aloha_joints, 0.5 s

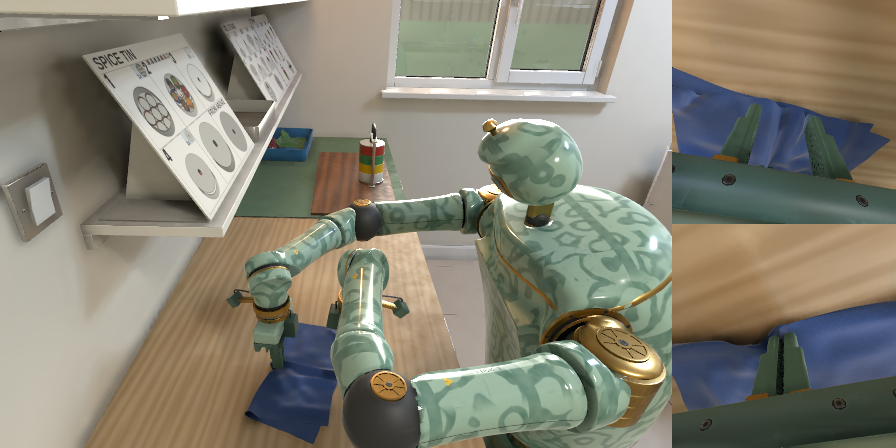R joints 104 -1 -86 58 -129 112 29, 609 24 19, -5 1 -100, -12 -99 -1, 3. L joints 113 23 -92 115 119 -105 120, 477 41 54, 14 -3 -99, 12 99 -1, 45. Torso joints 152. Base. Camera 480 656 676, 3 -88 -47, -100 -4 2
[1.966, 0.396, -1.603, 2.014, 2.072, -1.840, 2.086, 0.40, 1.818, -0.009, -1.508, 1.017, -2.256, 1.953, 0.510, 0.03, 0.152, 0.000, 0.000, 0.000]

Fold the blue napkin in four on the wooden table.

[1.976, 0.397, -1.601, 2.019, 2.092, -1.841, 2.091, 0.40, 1.821, -0.010, -1.508, 1.014, -2.254, 1.955, 0.507, 0.02, 0.152, 0.000, 0.000, 0.000]
